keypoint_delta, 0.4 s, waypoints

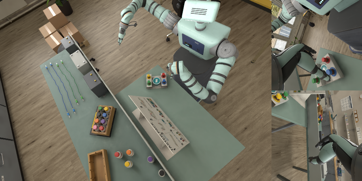R -281 831 869, -40 91 13, -32 0 -95, 25, tips 12 13 104, 13 65 105, 5 37 62. L 67 943 610, -22 97 -5, 19 -1 -98, 59, tips 13 11 103, 13 -85 105, 5 -36 62. Base. Camera 1092, -17 88 45, 98 19 0

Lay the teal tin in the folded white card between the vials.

done
